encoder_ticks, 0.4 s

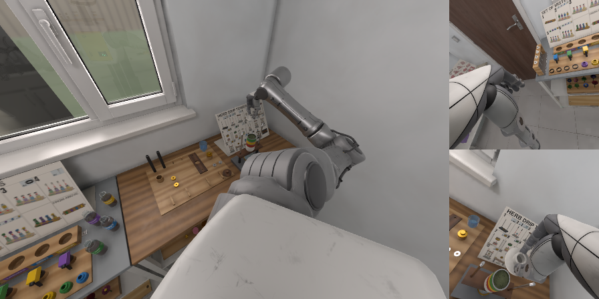R joints -41 53 60 118 60 -81 23, 235 -763 363, 1 0 -100, 77 -64 1, 11, tips 15 29 134, 17 65 136, 7 48 68, -11 47 60. L joints -3 56 28 134 61 -96 22, 451 510 373, 0 0 -100, -100 0 0, 104, tips 9 10 133, 25 -112 135, 6 -113 135, -11 -113 131. Torso joints 811. Base. Head -66 44. Camera 84 -75 774, 29 -66 -70, -91 -40 0
1583,2656,2735,3392,2732,1129,2311,11,15,29,134,17,65,136,7,48,68,-11,47,60,2014,2684,2369,3573,2738,956,2299,104,9,10,133,25,-112,135,6,-113,135,-11,-113,131,811,0,0,2048,1295,2549

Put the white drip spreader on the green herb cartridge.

1600,2574,2648,3355,2640,1209,2282,0,15,44,130,19,50,131,7,48,68,-11,47,60,2013,2684,2369,3573,2738,956,2298,104,9,10,133,25,-112,135,6,-113,135,-11,-113,131,811,0,0,2048,1296,2549
